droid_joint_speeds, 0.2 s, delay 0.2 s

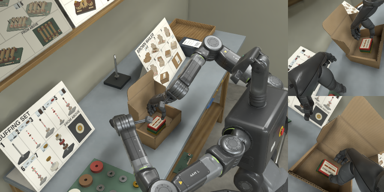R joints 116 4 -98 102 71 -85 100, 455 87 107, 1 0 -100, 100 -2 1, 48, tips 15 15 125, 21 78 126, 4 78 126, -12 78 122, -28 79 109. L joints 106 76 -85 109 102 -58 -6, 485 299 151, 11 -9 -99, -77 62 -15, 90, tips 15 7 124, 21 -96 125, 4 -101 125, -12 -102 122, -27 -95 107. Torso joints 224. Base. Camera -193 1035 1177, 47 -61 -64, -82 -58 -4

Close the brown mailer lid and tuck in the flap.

[0.43, 0.19, 0.21, 0.46, -0.25, -0.16, 0.12, 0.65, 0.000, 0.014, -0.002, 0.000, -0.015, -0.002, 0.000, -0.009, 0.000, 0.000, -0.009, 0.000, 0.000, -0.007, 0.000, -0.51, -0.40, 0.16, -0.78, 0.99, 0.18, -1.36, 0.25, 0.000, -0.022, 0.000, 0.000, 0.017, 0.001, 0.000, 0.016, 0.000, 0.000, 0.016, 0.000, 0.000, 0.014, 0.003, 0.002, 0.000, 0.000, 0.00]
